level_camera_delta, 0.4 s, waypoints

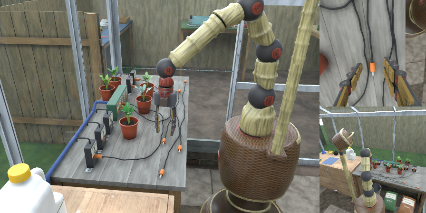R 24 632 1026, -1 100 -6, 98 0 -19, 52. Base. Camera 691, 0 45 89, 100 0 0

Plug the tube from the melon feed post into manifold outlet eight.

R500508497499499500472 B500500500
